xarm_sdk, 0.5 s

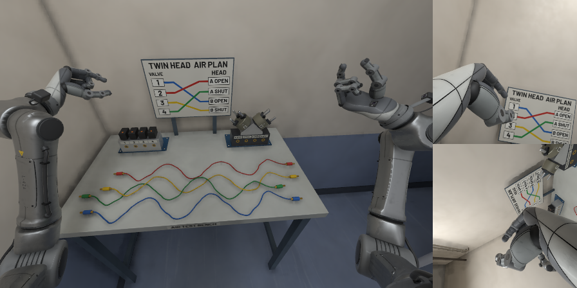R 513 -430 1363, 21 55 81, 83 34 -44, 16, tips 15 27 134, 17 72 135, 7 47 80, -11 44 71. L 721 233 1287, 58 -72 -39, -76 -29 -59, 17, tips 15 -26 134, 16 -72 136, 7 -47 80, -10 -43 71. Base. Camera 139 -17 1483, 76 -14 -64, -18 -98 0
right.set_servo_cartesian([513.0, -429.7, 1362.9, -28.7, -22.7, -55.7])
right.set_gripper_position(134)
right.move_thumb(14.7, 26.9, 133.8)
right.move_index(16.6, 72.0, 135.5)
right.move_middle(6.7, 46.8, 80.1)
right.move_ring(-11.2, 43.8, 71.1)
left.set_servo_cartesian([721.5, 232.5, 1286.8, -123.7, -45.3, -115.9])
left.set_gripper_position(142)
left.move_thumb(14.5, -26.2, 134.2)
left.move_index(16.2, -72.0, 135.6)
left.move_middle(7.2, -47.3, 80.4)
left.move_ring(-10.4, -43.2, 71.2)
base.move(0.0, 0.0, 0.0)

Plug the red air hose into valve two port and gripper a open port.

right.set_servo_cartesian([568.1, -475.0, 1330.3, -13.9, 14.0, -50.1])
right.set_gripper_position(99)
right.move_thumb(15.1, 30.4, 134.3)
right.move_index(15.7, 70.4, 135.5)
right.move_middle(6.2, 46.6, 80.3)
right.move_ring(-11.2, 43.8, 71.0)
left.set_servo_cartesian([757.7, 261.5, 1203.5, -128.6, -24.6, -101.9])
left.set_gripper_position(0)
left.move_thumb(16.5, -42.1, 130.9)
left.move_index(18.7, -56.1, 131.4)
left.move_middle(6.7, -46.8, 78.5)
left.move_ring(-11.3, -43.7, 69.6)
base.move(0.0, 0.1, 0.0)
